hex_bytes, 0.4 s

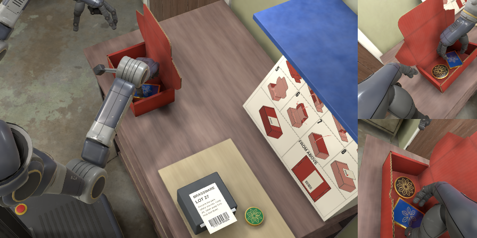R -112 1070 816, 4 100 1, 13 -2 99, 52, tips 15 9 124, 24 75 125, 6 77 126, -10 43 56, -22 42 51. L -262 972 968, 3 97 -25, -99 0 -12, 96, tips 15 12 123, 23 -106 124, 6 -106 125, -10 -40 66, -22 -39 59. Base. Camera 1878, 0 84 54, 100 0 0

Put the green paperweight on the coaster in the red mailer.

6FF4ED4698008008005558007F480080187980080086C8018037DF86B7FC7F08438038067FD800800800000800800800800800800800800800800800800800800800800800800
